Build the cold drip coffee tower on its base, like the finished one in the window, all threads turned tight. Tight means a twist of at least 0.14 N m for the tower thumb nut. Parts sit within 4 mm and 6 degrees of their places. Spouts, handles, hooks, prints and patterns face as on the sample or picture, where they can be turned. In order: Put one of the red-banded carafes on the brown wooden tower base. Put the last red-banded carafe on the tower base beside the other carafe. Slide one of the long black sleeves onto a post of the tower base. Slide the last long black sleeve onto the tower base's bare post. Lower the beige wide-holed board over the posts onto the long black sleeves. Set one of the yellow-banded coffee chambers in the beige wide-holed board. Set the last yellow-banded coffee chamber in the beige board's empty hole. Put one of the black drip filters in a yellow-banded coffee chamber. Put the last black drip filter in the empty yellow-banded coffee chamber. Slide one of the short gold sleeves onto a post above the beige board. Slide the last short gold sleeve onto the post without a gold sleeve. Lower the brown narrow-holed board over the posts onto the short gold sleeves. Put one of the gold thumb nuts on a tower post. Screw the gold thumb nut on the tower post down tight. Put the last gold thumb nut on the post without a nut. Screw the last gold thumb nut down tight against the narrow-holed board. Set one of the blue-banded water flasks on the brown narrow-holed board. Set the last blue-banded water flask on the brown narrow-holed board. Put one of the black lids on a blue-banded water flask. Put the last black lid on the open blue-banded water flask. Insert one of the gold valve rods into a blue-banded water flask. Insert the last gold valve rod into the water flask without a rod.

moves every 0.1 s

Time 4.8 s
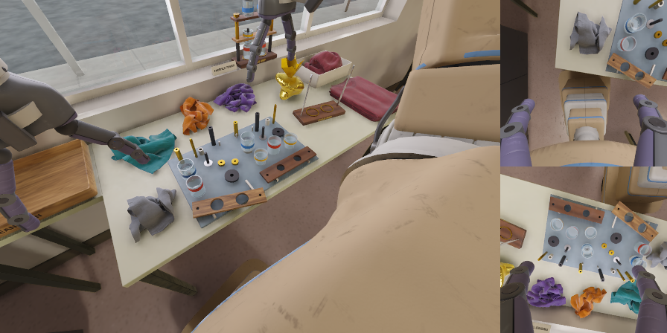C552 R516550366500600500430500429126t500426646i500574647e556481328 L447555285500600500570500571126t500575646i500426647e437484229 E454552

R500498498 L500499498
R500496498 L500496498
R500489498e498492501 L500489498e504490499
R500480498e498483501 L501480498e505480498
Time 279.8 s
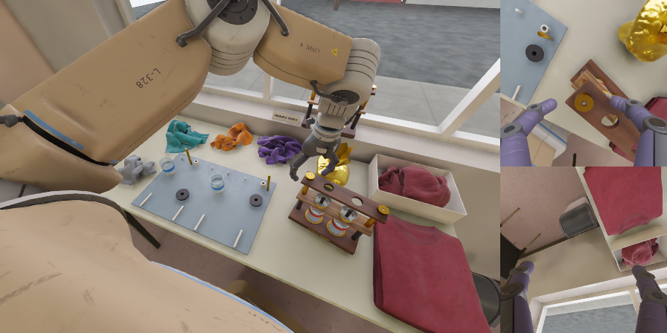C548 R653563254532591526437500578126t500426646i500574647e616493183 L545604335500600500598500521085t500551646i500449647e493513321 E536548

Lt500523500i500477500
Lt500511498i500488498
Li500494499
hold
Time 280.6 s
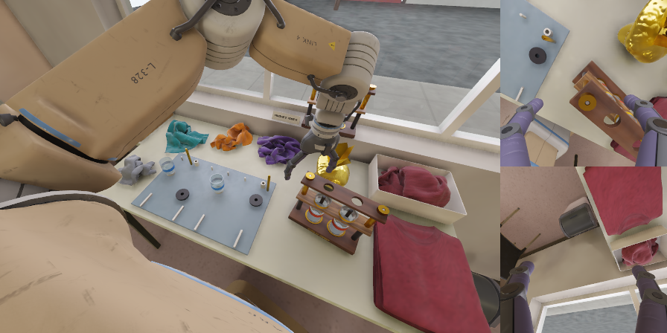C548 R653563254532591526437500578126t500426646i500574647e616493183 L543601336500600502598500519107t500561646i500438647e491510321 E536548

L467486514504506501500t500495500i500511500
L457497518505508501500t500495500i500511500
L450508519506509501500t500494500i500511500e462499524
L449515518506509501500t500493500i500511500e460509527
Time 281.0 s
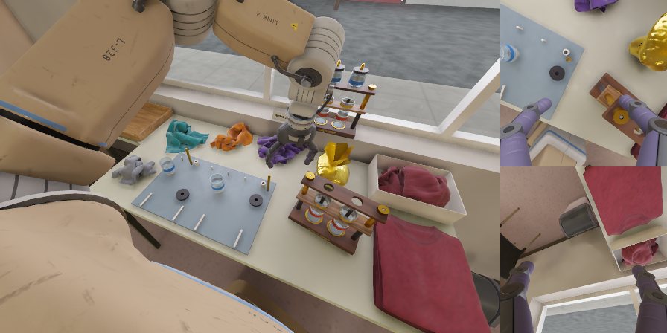C548 R653563254532591526437500578126t500426646i500574647e616493183 L527599343499600509600500509088t500555646i500450647e478505329 E536548

L450520517506509501500t500492500i500504500e460514525
L452523514506509500500t500492500i500505500e462514520
L451525513507509500500t500492500i500504500e460519519
L452524511507509500500t500502500i500505499e458525518
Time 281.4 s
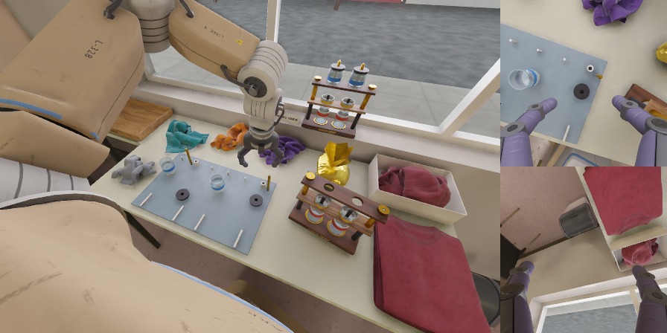C548 R653563254532591526437500578126t500426646i500574647e616493183 L507609350501598518600500496071t500545646i500457647e460511338 E536548

L452525510506509500500t500492500i500520497e455529515
L452525509506508500500t500499500i500502500e452531511
L451526507506508499500t500485499i500515498e449531506
L454524506506508499500t500500499i500491501e450531501
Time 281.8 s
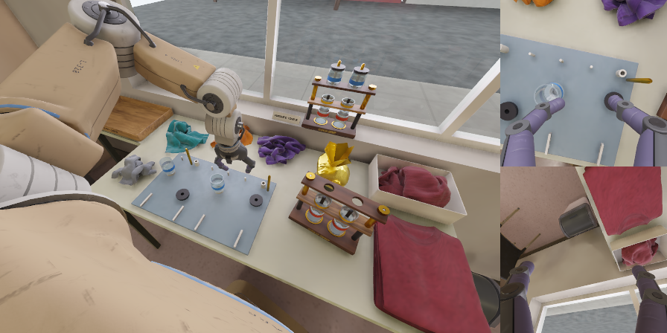C548 R653563254532591526437500578126t500426646i500574647e617493183 L487620354505596526599500483056t500540646i500467646e439524343 E536548

L461520504506507499500t500501500e455526496
L467517503505506499500i500489501e460523494
L476512502503505499500t500504500i500493500e468518492
L482508501502503500500t500503500i500496500e478514492
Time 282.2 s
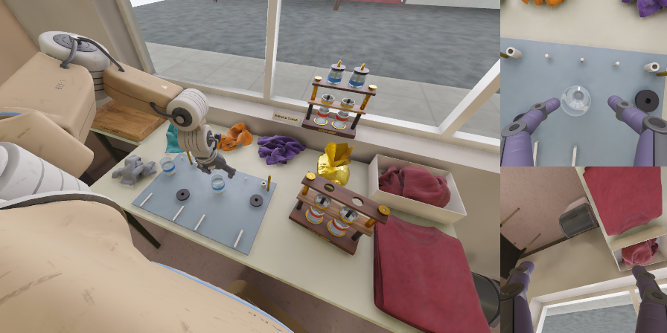C548 R653562254532591526437500578126t500426646i500574647e617493183 L474627356509594532597500474064t500541646i500460646e422533341 E536548

L490504500502502500500e489507496
hold
L499500499
hold
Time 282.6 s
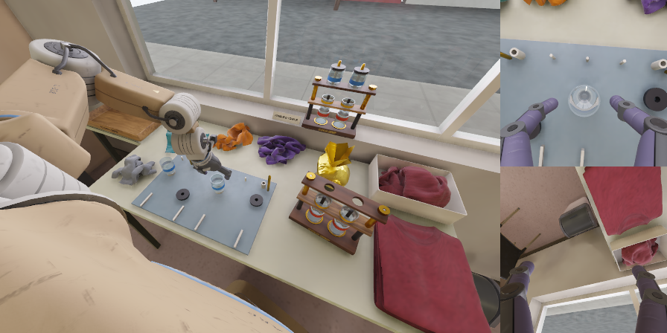C548 R653563254532591526437500578126t500426646i500574647e617493183 L471629357509594533596500472069t500543646i500458646e419535339 E536548

Lt500497500i500504500
Lt500493499i500510499
Lt500497500i500505500
Lt500501500i500498500
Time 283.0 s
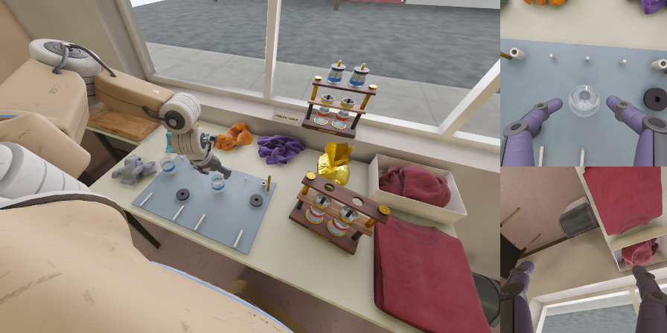C548 R653563254532591526437500578126t500426646i500574647e617493183 L471629357509594533596500472058t500539646i500464646e419535339 E536548

hold
L499499499
hold
L499502499
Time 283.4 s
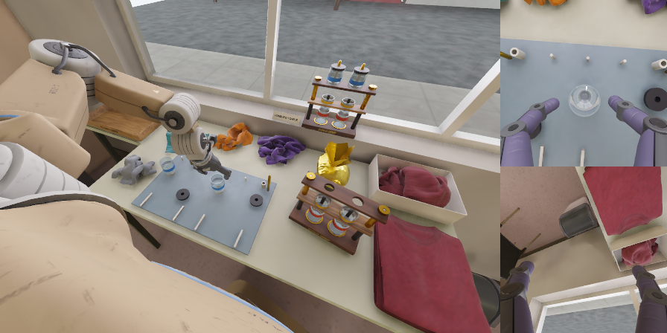C548 R653563254532591526437500578126t500426646i500574647e617493183 L471629357509594533596500472065t500541646i500460646e419535339 E536548

L500508499
L501516499
L500522499
L500522499t500488500i500512500
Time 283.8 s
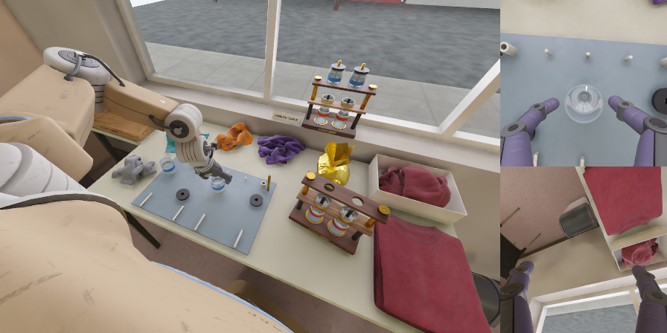C548 R653563254532591526437500578126t500426646i500574647e617493183 L471637357509594533596500473065t500541646i500460646e420539340 E536548

L500515499
L500509499t500488500i500512500
Lt500498500i500504500
Lt500493498i500512497
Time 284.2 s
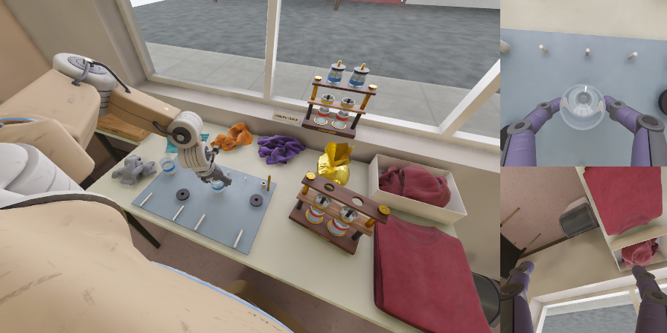C548 R653563254532591526437500578126t500426646i500574647e617493183 L472640357509594533596500472046t500531646i500469646e421541340 E536548

L499500499t500486496i500522494
Lt500483495i500526492
Lt500482495i500527492
hold
L499497499
L499492499
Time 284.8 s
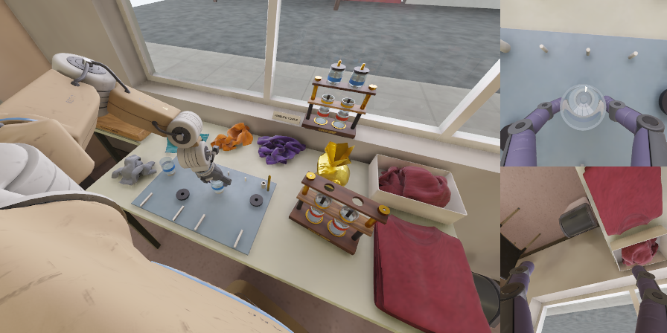C548 R653563254532591526437500578126t500426646i500574647e617493183 L471640357509594533596500472043t500530645i500470646e421541340 E536548

L500483499
L502474499500501500500
L507466498500503500500
L514460498500505500500
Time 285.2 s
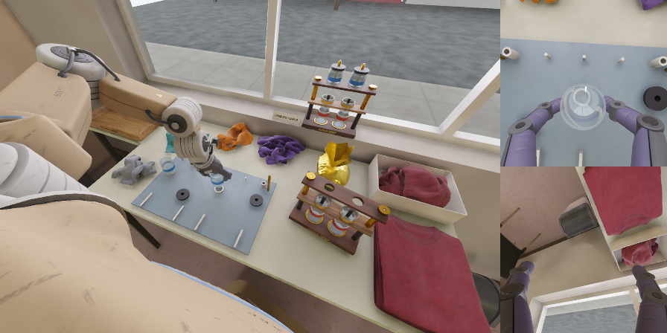C548 R653563254532591526437500578126t500426646i500574647e617493183 L473629356511594533595500470043t500530645i500470646e420537340 E536548

L525458497500509500500e516477505
L536461494500513501500e528474507
L543465492500515501500
L547467491500517500500
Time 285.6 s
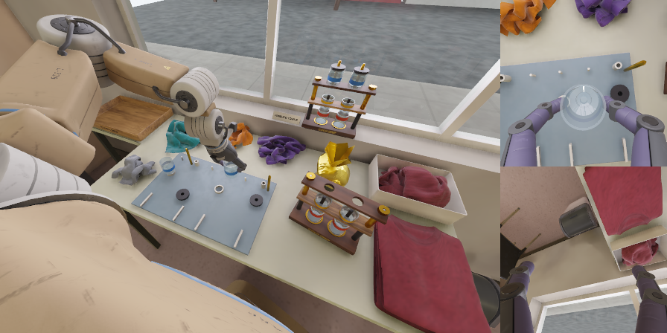C548 R653563254532591526437500578126t500426646i500574647e617493183 L489614354516594530588500452043t500530645i500470646e428527342 E536548

L547468489500517500500
L547468488500517500500
L546469487500516500500
L547469486500517499500
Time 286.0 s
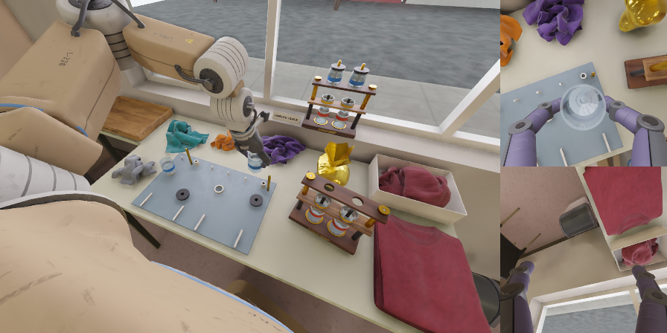C548 R653563254532591526437500578126t500426646i500574647e617493183 L509601349523594526574501433043t500530645i500470646e442519342 E536548

L546470484500517499500e533481494
L545470483500516500500e533481492
L545470482500516500500e534483490
L545473481500516499500e534486489
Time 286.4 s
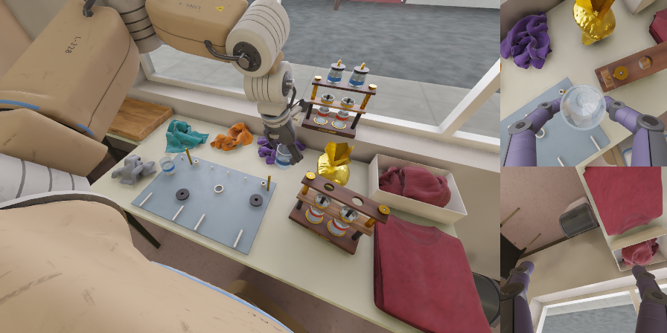C548 R653563254532591526437500578126t500426646i500574647e616493183 L528589342528594520556501417043t500530645i500470646e456511339 E536548

L546477479500516499500e534489488
L548483477500517499500e539492485
L548491475500518499500
L548496473500518499500
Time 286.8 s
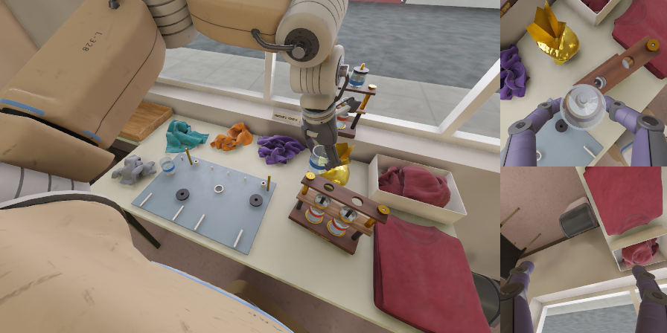C548 R653563254532591526437500578126t500426646i500574647e616493183 L549584331532594512533500406043t500530645i500470646e472507333 E536548

L546501472500517499500
L542504473500516499500
L537505474500515499500
L530504478500512499500
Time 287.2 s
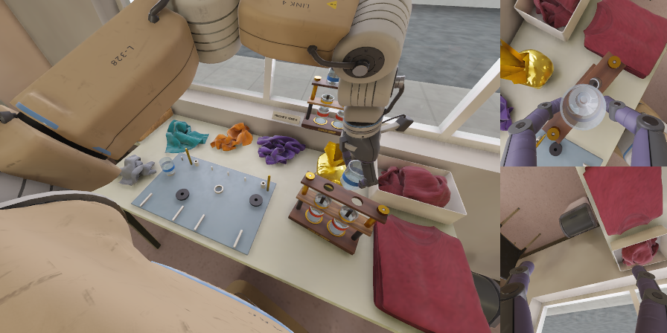C548 R653563254532591526437500578126t500426646i500574647e616493183 L566586320534594504511500401043t500530645i500470646e487510324 E536548

L522503483500509499500
L515502488500506499500
L507500493500503499500
hold
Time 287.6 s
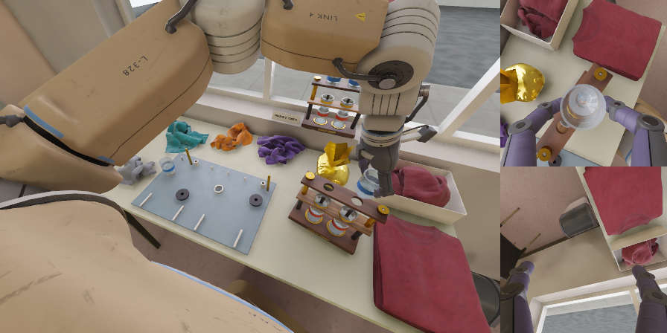C548 R652563254532591526437500578126t500426646i500574647e616493183 L573587316535594501504500400043t500530645i500470646e494511319 E536548

hold
hold
L498504500
L498509500
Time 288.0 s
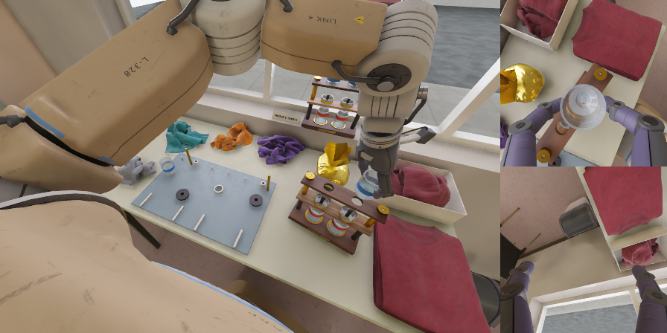C548 R653563254532591526437500578126t500426646i500574647e616493183 L573589316535594501504500400043t500530645i500470646e494512320 E536548

L498513500
L498514500
L498514500
L498512499
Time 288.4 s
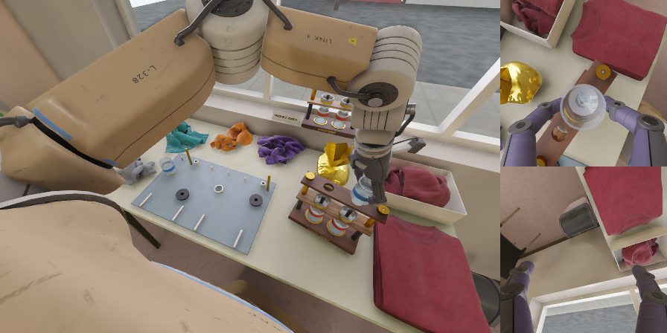C548 R653563254532591526437500578126t500426646i500574647e616493183 L572595316535594501504500400043t500530645i500470646e495515321 E536548

L498512499
L498510500
L498507500
L499503500
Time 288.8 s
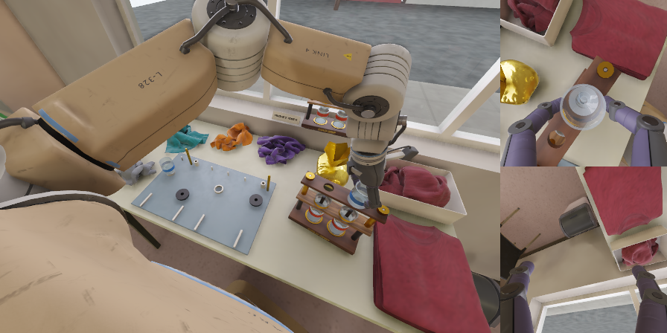C548 R653563254532591526437500578126t500426646i500574647e616493183 L572599316535594501504500400043t500530645i500470646e495518321 E536548

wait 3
Lt500491498i500514497
Lt500499500i500501500
Lt500502500i500498500
Lt500504500i500496500
Lt500507500i500493500
Lt500507500i500493500
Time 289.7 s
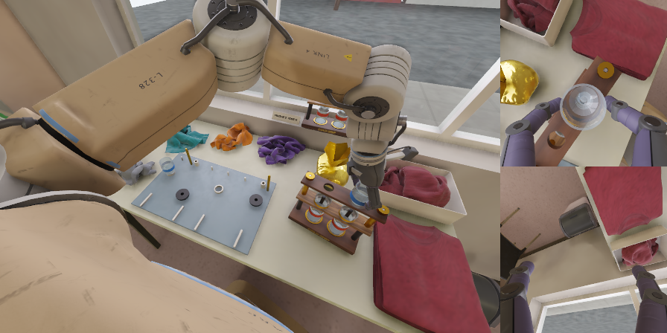C548 R653563254532591526437500578126t500426646i500574647e616493183 L573599316535594501504500400052t500534646i500466646e495518321 E536548

Li500496500
Lt500502500
L498495499
L498488499
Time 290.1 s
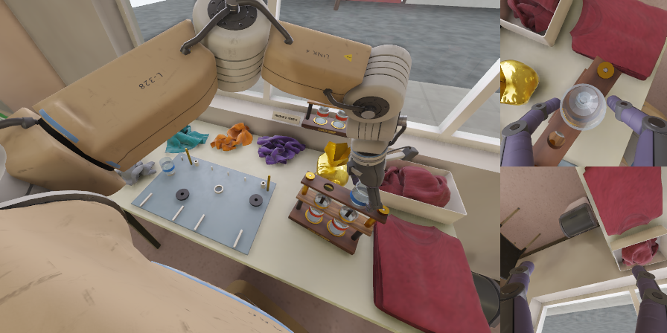C548 R653563254532591526437500578126t500426646i500574647e616493183 L573599316535594501504500400061t500539646i500462646e495518321 E536548

L497477500
L496467502
L491463507500497500500t500502500i500497500
L482469515500493499500
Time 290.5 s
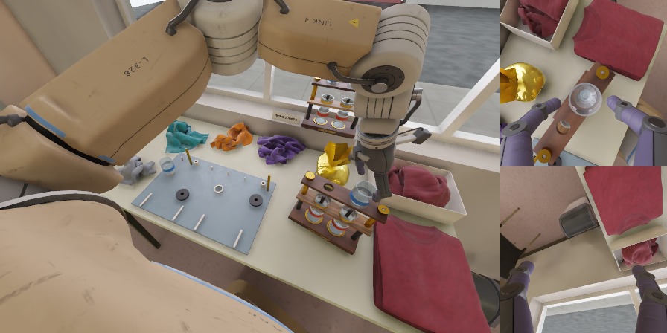C548 R652563254532591526437500578126t500426646i500574647e616493183 L571587317535594502505500400061t500539646i500462646e492511321 E536548

L471482524500488498500
L461497532501485498500
L456509535501483497500
L453515535501482497500
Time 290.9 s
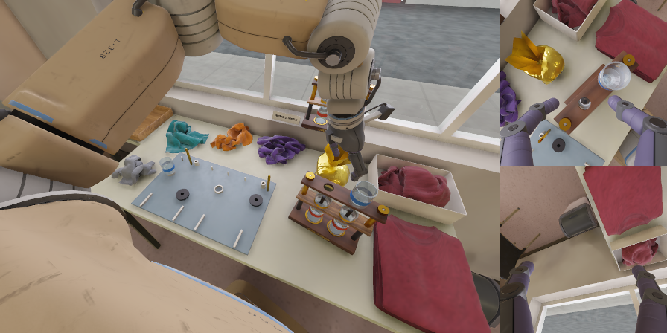C548 R653563254532591526437500578126t500426646i500574647e616493183 L558585330537592510525500403065t500541646i500459646e478509330 E536548

L453515533501482497500
L452515531501482498500
L451516530501482498500
L450516530501483497500
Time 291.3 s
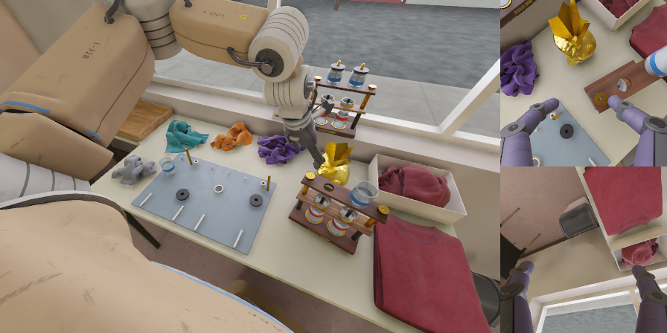C548 R653563254532591526437500578126t500426646i500574647e616493183 L538591343537590521549500413065t500541646i500459646e461514339 E536548

L449516528502483497500
L450515526502483498500
L449515525502482498500e462511504
L448515524502482498500e463510501
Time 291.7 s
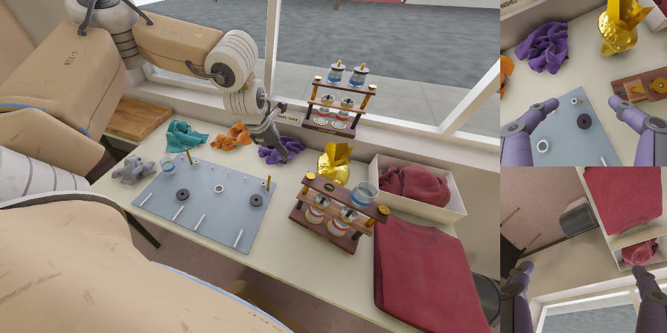C548 R653563254532591526437500578126t500426646i500574647e617493183 L518598355534588532569499428065t500541646i500459646e444519342 E536548

L448515522503483499500
L447515521503482499500
L447515519503482499500
L447515518503482499500
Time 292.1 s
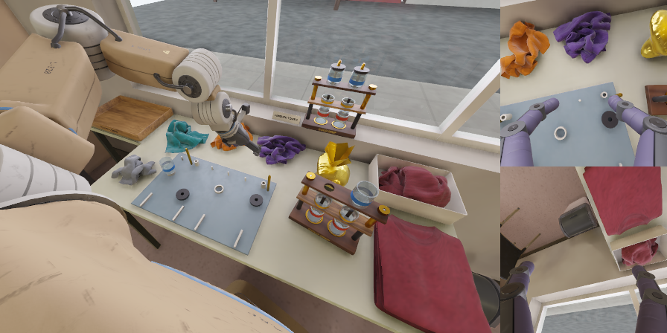C548 R653562254532591526437500578126t500426646i500574647e617493183 L496605365527586543585500448065t500541646i500459646e428525341 E536548

L446516517503482499500
L445516515503482499500
L444516513504482499500
L445515512504482499500e469511485
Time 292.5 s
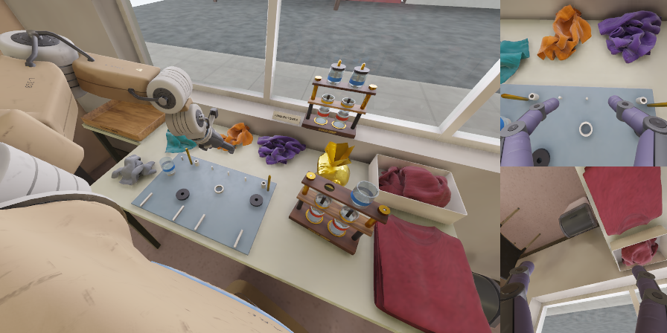C548 R653562254532591526437500578126t500426646i500574647e617493183 L473612372516584552596500471065t500541646i500459646e412532336 E536548

L445516511504481500500
L445516510504481500500
L446516508503482500500
L444516507503481500500
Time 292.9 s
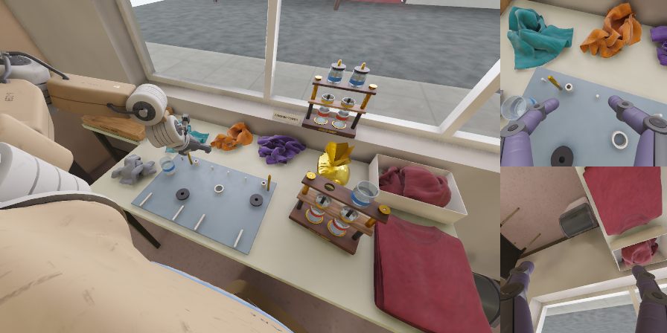C548 R653562254532591526437500578126t500426646i500574647e617493183 L450619377502581558600500497065t500541646i500459646e400537328 E536548

L446515505504482500500
L448515503504482501500
L453514502504484501500
L462511501503486501500
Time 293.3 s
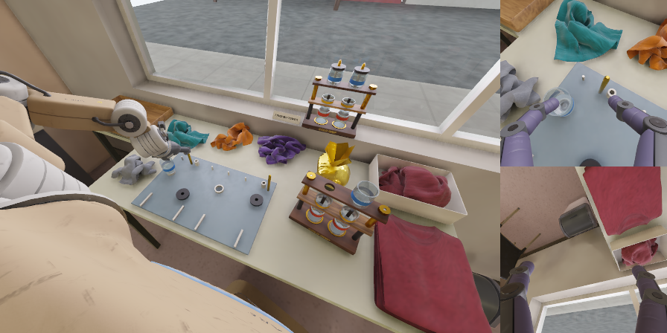C548 R653562254532591526437500578126t500426646i500574647e617493183 L429625379486578561597500522065t500541646i500459646e392540321 E536548

L470509499502489501500
L480505499501493501500
L488502499501496500500
hold
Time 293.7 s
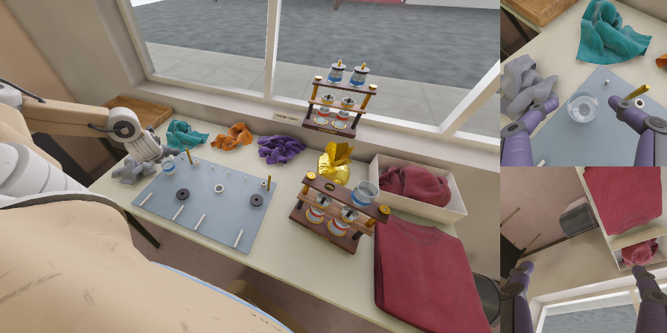C548 R653562254532591526437500578126t500426646i500574647e617493183 L419629379478577560594500534065t500541646i500459646e390541319 E536548

hold
hold
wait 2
L502498499
hold
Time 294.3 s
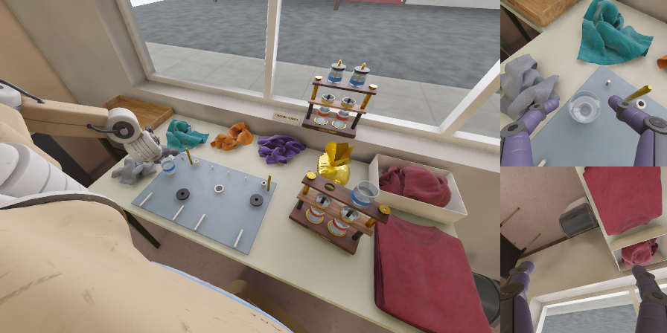C548 R653562254532591526437500578126t500426646i500574647e617493183 L419629379478577560594500534065t500541646i500459646e390541319 E536548

hold
hold
L500505499
L499512499
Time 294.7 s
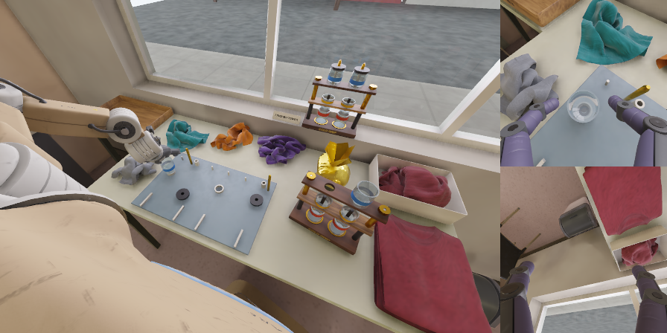C548 R653562254532591526437500578126t500426646i500574647e617493183 L419630379478577560594500534065t500541646i500459646e391541320 E536548

L499519499
L499522498t500494500i500506500
L500519498t500488500i500512500
L500512499t500488500i500512500
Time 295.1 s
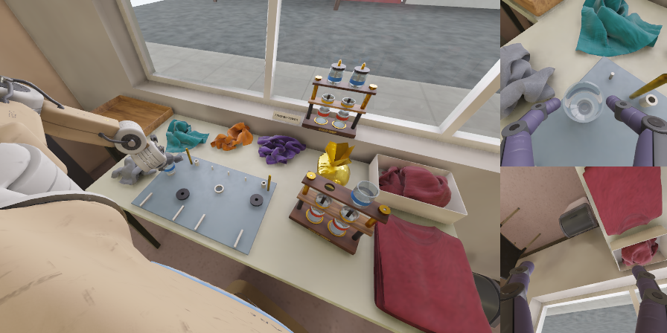C548 R653562254532591526437500578126t500426646i500574647e617493183 L419638379478577560594500534056t500536646i500464646e395542323 E536548

L500506499t500499500i500501500
Lt500496499i500507499e500503499
Lt500490497i500517496
Lt500482495i500526492
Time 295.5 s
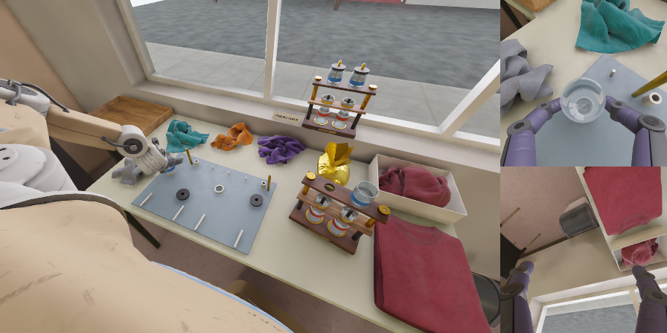C548 R653563254532591526437500578126t500426646i500574647e617493183 L419641379478577560594500534045t500531645i500470646e395544324 E536548

hold
Lt500481495i500525492
hold
L500493499t500482495
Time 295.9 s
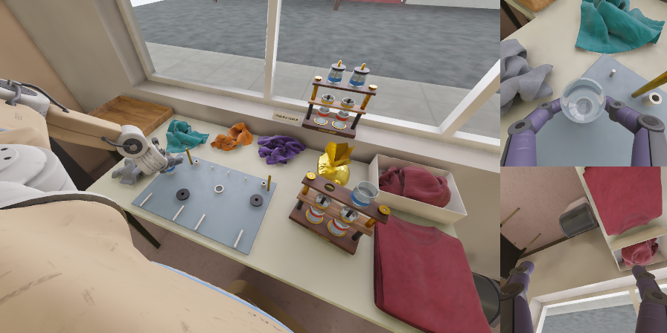C548 R653563254532591526437500578126t500426646i500574647e617493183 L419641379478577560594500534043t500530645i500470646e395544324 E536548

L500487499
L501479499
L503471500500501500500
L509463502500503500500
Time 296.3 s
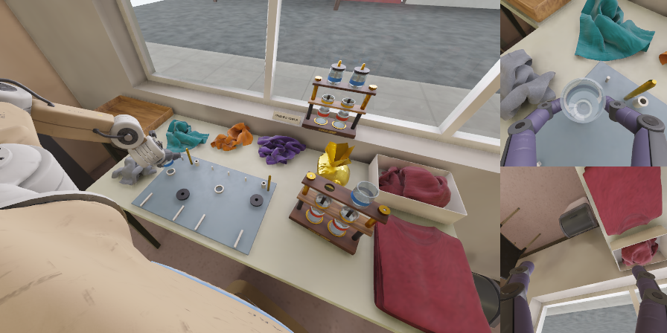C548 R653563254532591526437500578126t500426646i500574647e617493183 L420632379479577560594500533043t500530645i500470646e392542321 E536548

L516457504500505501500
L526456507500507501500
L535460508500509500500
L543464509500512500500
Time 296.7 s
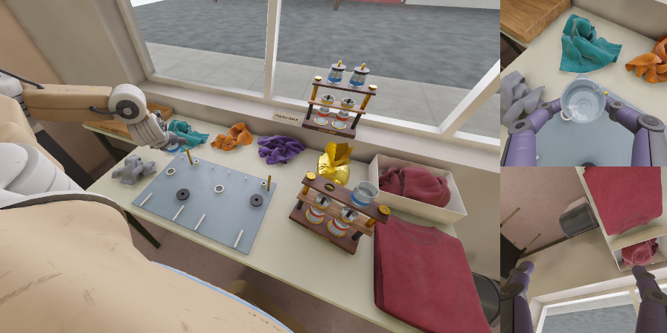C548 R653563254532591526437500578126t500426646i500574647e617493183 L432615382486577563598500522043t500530645i500470646e393539322 E536548

L547470508500513500500
L552475507500514500500
L554481504500515500500e529492522
L554485500500515500500e529489522
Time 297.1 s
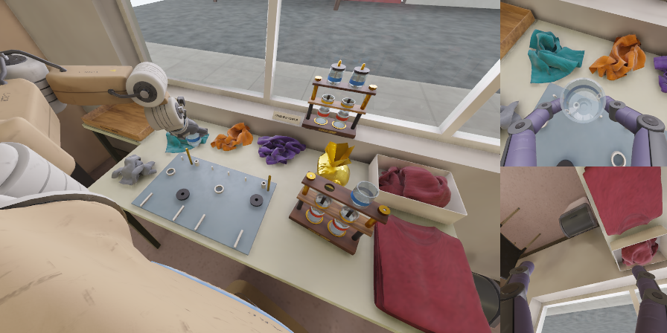C548 R653563254532591526437500578126t500426646i500574647e617493183 L453606385499577564600500501043t500530645i500470646e402537330 E536548

L555485498501515500500
L554486495500515500500
L554487493500516500500
L554486490500515500500
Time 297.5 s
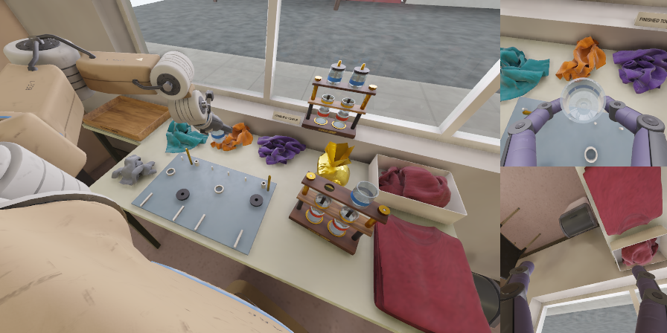C548 R653563254532591526437500578126t500426646i500574647e617493183 L476601383513577563598501479043t500530645i500470646e415533338 E536548

L553486487500515499500
L553486484500515499500e532488510
L551487482500515499500e533483508
L550487479500515500500
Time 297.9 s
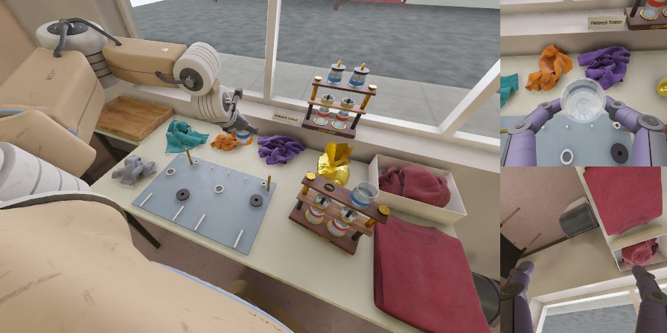C548 R653563254532591526437500578126t500426646i500574647e617493183 L499596376526577559591500459043t500530645i500470646e428528342 E536548

L550487476500515500500
L548487475500515500500
L547487472500515499500
L545486470500515499500
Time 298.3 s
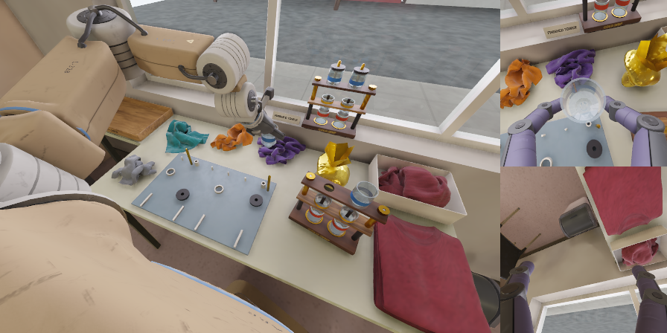C548 R653563254532591526437500578126t500426646i500574647e617493183 L519591365538577552580500441043t500530645i500470646e442524343 E536548

L544487467500515500500
L542487466500514500500e533490496
L542487463499514499500e533489494
L540489461499515499500
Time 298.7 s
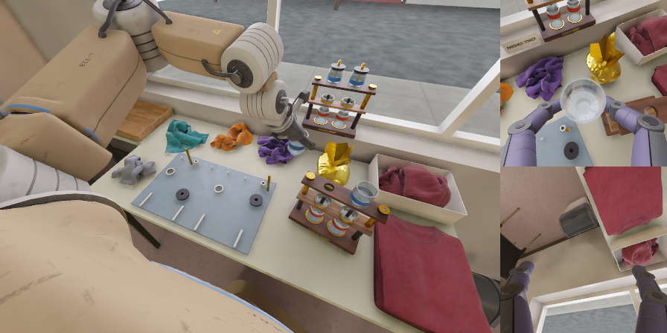C548 R653563254532591526437500578126t500426646i500574647e616493183 L538586351548577543567500426043t500530645i500470646e456520342 E536548

L536493461500514500500
L533498459500514500500
L529500461500513499500
L524502466500511499500
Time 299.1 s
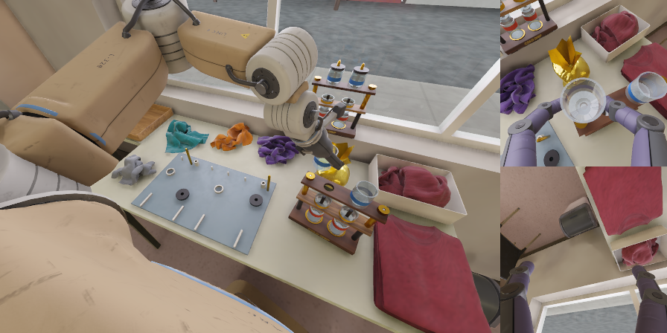C548 R653563254532591526437500578126t500426646i500574647e616493183 L552586334555577533551500414043t500530645i500470646e468519339 E536548

L518504472500509500500
L511503480500506500500
L506501487499504499500
L502500493499502499500
